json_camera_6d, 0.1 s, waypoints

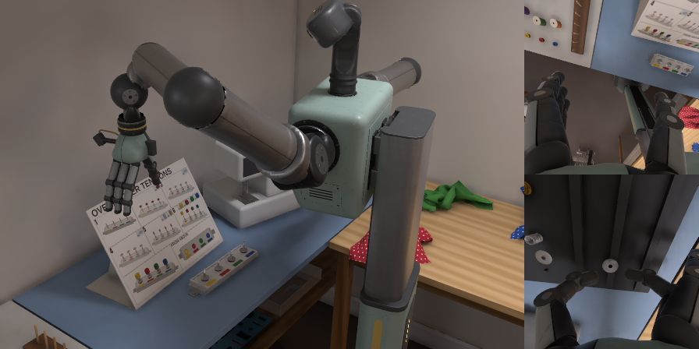R 320 29 2303, -2 90 43, 92 19 -35, 35, tips 0 -27 129, 23 102 129, 0 26 130, -23 102 129. L -278 40 1345, -2 90 43, 40 -39 83, 126, tips 0 76 145, 23 -74 147, 0 -74 147, -23 -74 147. Base. Camera 1047, 2 -90 -43
{"right": {"position": [0.320, 0.029, 2.303], "rotation": [0.395, -0.391, 0.831, 0.918, 0.191, -0.347], "gripper": 0.035, "thumb": [0.000, -0.027, 0.129], "index": [0.023, 0.102, 0.129], "middle": [0.000, 0.026, 0.130], "ring": [-0.023, 0.102, 0.129]}, "left": {"position": [-0.278, 0.040, 1.345], "rotation": [-0.917, -0.183, 0.353, 0.398, -0.387, 0.832], "gripper": 0.126, "thumb": [0.000, 0.076, 0.145], "index": [0.023, -0.074, 0.147], "middle": [0.000, -0.074, 0.147], "ring": [-0.023, -0.074, 0.147]}, "base": [0.000, 0.000, 0.000]}

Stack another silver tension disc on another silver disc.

{"right": {"position": [0.318, 0.030, 2.302], "rotation": [0.391, -0.391, 0.833, 0.920, 0.187, -0.344], "gripper": 0.035, "thumb": [0.000, -0.027, 0.129], "index": [0.023, 0.102, 0.130], "middle": [0.000, 0.026, 0.130], "ring": [-0.023, 0.102, 0.129]}, "left": {"position": [-0.278, 0.040, 1.344], "rotation": [-0.917, -0.184, 0.353, 0.398, -0.388, 0.831], "gripper": 0.126, "thumb": [0.000, 0.076, 0.145], "index": [0.023, -0.074, 0.147], "middle": [0.000, -0.074, 0.147], "ring": [-0.023, -0.074, 0.147]}, "base": [0.000, 0.000, 0.000]}
